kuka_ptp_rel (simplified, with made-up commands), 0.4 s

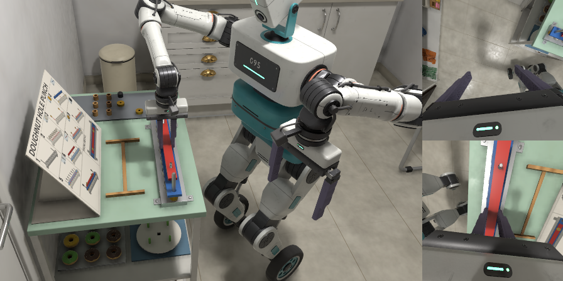R joints 113 23 -115 103 -72 71 8, 431 -81 76, 0 0 -100, 90 -45 0, 27. L joints 148 59 -130 80 114 -108 14, 430 449 300, 0 0 -100, 0 -100 0, 128. Torso joints 297. Base. Camera 998 816 972, -50 -59 -64, -79 61 6

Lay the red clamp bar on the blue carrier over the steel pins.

R: PTP_REL {A1 0.03, A2 0.03, A3 -0.05, A4 0.10, A5 -0.07, A6 -0.05, A7 0.32}
R: GRIP(38.7)
L: PTP_REL {A1 0.09, A2 0.05, A3 0.01, A4 0.09, A5 -0.01, A6 -0.04, A7 0.05}
